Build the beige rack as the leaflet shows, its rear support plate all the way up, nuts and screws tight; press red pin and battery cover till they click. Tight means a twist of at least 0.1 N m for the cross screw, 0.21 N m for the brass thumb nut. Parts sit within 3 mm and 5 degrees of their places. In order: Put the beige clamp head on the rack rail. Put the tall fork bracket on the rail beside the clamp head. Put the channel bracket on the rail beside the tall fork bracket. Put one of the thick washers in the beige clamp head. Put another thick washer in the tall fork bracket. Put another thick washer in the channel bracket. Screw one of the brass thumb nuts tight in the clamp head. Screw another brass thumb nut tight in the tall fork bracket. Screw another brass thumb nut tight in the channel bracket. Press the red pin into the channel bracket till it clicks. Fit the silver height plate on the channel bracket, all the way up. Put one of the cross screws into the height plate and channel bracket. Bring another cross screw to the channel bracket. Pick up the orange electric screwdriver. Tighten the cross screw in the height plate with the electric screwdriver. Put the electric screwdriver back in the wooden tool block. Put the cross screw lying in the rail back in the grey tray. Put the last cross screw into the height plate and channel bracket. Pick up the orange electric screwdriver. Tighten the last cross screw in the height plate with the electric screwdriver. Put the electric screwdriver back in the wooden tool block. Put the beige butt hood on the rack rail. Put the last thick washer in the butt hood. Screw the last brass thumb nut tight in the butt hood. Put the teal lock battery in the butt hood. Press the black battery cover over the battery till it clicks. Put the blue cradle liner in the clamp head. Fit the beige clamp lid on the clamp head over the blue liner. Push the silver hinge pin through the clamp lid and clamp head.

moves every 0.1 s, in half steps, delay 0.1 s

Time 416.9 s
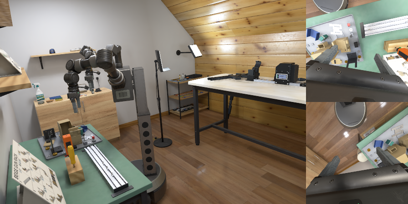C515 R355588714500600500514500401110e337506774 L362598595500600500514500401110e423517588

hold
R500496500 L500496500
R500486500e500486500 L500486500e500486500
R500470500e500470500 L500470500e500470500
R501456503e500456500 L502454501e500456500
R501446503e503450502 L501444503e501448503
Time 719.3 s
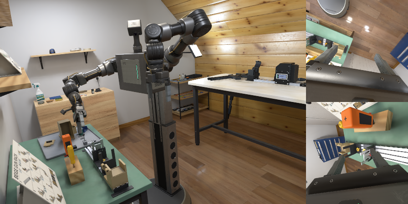C515 R385614540528570434446568550076e341559642 L502564489500600500567500426110e556483518

R529568513465452546500
R531572514464454548500
R531574514463456550500
R533584515463456553500
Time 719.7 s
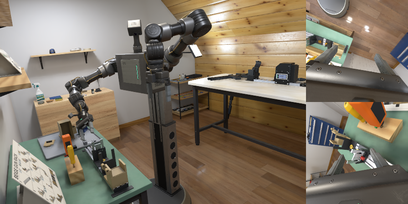C515 R391627543529563428416553513076e343569647 L502564489500600500567500426110e556483518

R529592513465458554500
R528594512467462550500
R526584511470468542500
R522570511475474537500
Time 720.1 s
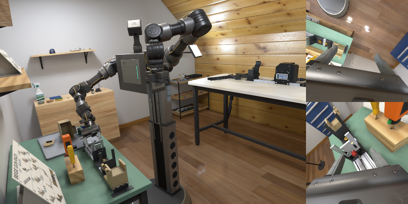C515 R397644545529556423404521479076e347581650 L502564489500600500567500426110e556483518

R515546507483482525500
R508522502492492514500
hold
hold
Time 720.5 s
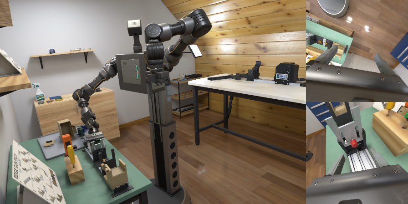C515 R400654546530552420406500465076e352588650 L502564489500600500567500426110e556483518

hold
R499500502500500500460
R499500502500500500460
R500500500500500500460
R500500500501500498460
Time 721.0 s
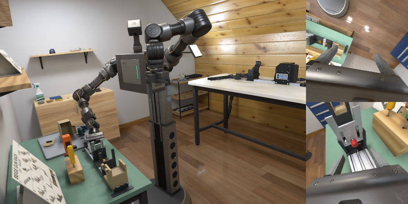C515 R400654547529552420406499465072e352588650 L502564489500600500567500426110e556483518

R500500500500500500464
hold
hold
hold
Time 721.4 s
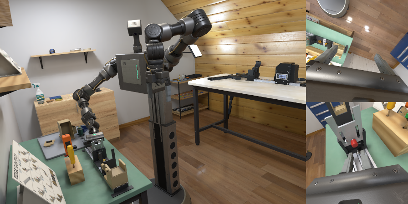C515 R400654546529552420406499465022e352588650 L502564489500600500567500426110e556483518

R500504496e502498492
R504512486501502498500e511506486
R506520478500504500500e520514479
R509524477500506500500e524518480
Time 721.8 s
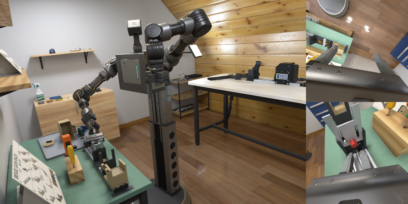C515 R401656545529552420406500466022e352588649 L502564489500600500567500426110e556483518

R508522479
R506518483
R505512489
R501506494
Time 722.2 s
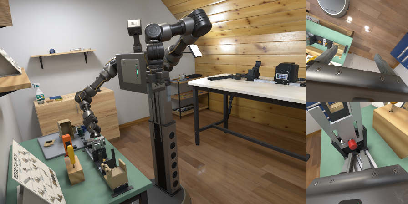C515 R402660541527552419405500468022e357591645 L502564489500600500567500426110e556483518

hold
R500500500
hold
R499500502500500500478
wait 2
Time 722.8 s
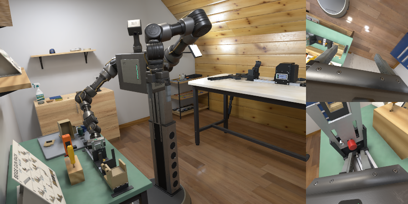C515 R402660540527552419405500468022e357591644 L502564489500600500567500426110e556483518

R500502500
hold
hold
R491494515
R482482529
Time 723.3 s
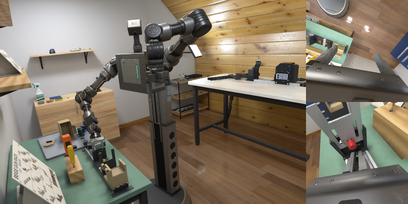C515 R402660541527552419405500468010e357591644 L502564489500600500567500426110e556483518

R480450530
R489418519
R492390509500502496500
R492386514503506490500
